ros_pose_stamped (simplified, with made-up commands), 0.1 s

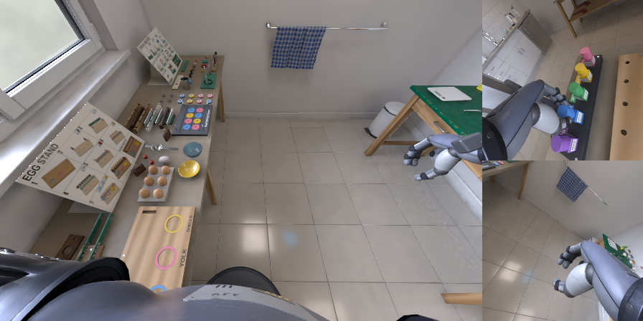R 439 -380 1161, 0 0 -100, 100 0 0, 29, tips 15 25 124, 23 69 125, 6 69 125, -10 40 66, -22 39 59. L -165 234 874, -1 1 -100, 63 78 0, 19, tips 15 -29 124, 24 -62 125, 7 -64 125, -10 -43 56, -22 -42 51. Base. Head 9 53. Camera 124 12 1523, 60 9 -79, 15 -99 0
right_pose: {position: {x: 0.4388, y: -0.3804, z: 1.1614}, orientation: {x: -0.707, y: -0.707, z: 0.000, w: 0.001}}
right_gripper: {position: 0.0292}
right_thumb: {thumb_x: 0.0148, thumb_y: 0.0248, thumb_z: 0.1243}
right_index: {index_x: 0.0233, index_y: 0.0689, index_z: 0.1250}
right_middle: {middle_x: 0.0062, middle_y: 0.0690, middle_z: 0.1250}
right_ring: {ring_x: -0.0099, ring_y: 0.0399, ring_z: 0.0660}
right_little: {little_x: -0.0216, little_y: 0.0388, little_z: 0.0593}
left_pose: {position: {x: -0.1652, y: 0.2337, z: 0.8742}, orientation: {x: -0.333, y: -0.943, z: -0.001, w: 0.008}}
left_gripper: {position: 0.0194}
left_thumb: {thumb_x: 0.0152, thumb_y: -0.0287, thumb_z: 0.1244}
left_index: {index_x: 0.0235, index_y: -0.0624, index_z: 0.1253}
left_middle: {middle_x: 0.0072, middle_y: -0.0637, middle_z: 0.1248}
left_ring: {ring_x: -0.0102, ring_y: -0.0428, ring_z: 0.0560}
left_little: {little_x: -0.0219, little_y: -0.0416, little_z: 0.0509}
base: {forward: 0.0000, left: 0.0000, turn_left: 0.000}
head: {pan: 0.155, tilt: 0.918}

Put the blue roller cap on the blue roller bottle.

right_pose: {position: {x: 0.4388, y: -0.3806, z: 1.1614}, orientation: {x: -0.707, y: -0.707, z: -0.001, w: 0.001}}
right_gripper: {position: 0.0291}
right_thumb: {thumb_x: 0.0146, thumb_y: 0.0248, thumb_z: 0.1243}
right_index: {index_x: 0.0234, index_y: 0.0687, index_z: 0.1249}
right_middle: {middle_x: 0.0062, middle_y: 0.0691, middle_z: 0.1249}
right_ring: {ring_x: -0.0099, ring_y: 0.0400, ring_z: 0.0656}
right_little: {little_x: -0.0215, little_y: 0.0388, little_z: 0.0593}
left_pose: {position: {x: -0.1662, y: 0.2342, z: 0.8752}, orientation: {x: -0.391, y: -0.920, z: 0.000, w: 0.012}}
left_gripper: {position: 0.0048}
left_thumb: {thumb_x: 0.0173, thumb_y: -0.0514, thumb_z: 0.1167}
left_index: {index_x: 0.0215, index_y: -0.0503, index_z: 0.1212}
left_middle: {middle_x: 0.0066, middle_y: -0.0550, middle_z: 0.1210}
left_ring: {ring_x: -0.0103, ring_y: -0.0430, ring_z: 0.0559}
left_little: {little_x: -0.0215, little_y: -0.0416, little_z: 0.0508}
base: {forward: -0.0001, left: 0.0000, turn_left: 0.000}
